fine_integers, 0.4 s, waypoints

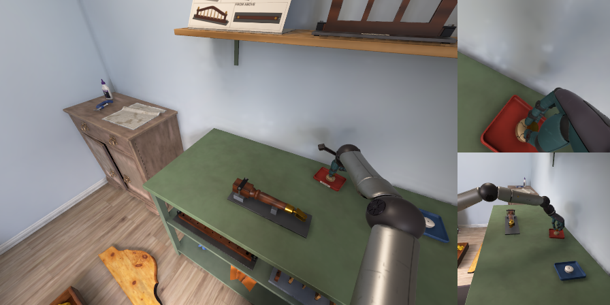R 842 58 48, 0 5 -100, 98 -20 -1, 10, tips 15 31 124, 23 49 124, 7 62 126, -10 43 56, -22 42 51. Base. Camera 19 196 705, 68 38 -63, 49 -87 0
84186,5797,4838,-24099,-19597,-513,958,1471,3107,12430,2287,4946,12392,692,6184,12585,-989,4335,5569,-2217,4186,5093,0,0,0

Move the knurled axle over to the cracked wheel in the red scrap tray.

83871,4007,7170,-24541,-19053,-493,6028,1466,835,12424,2368,8380,12506,684,8498,12505,-986,4159,6104,-2159,4013,5561,-11,-8,-5
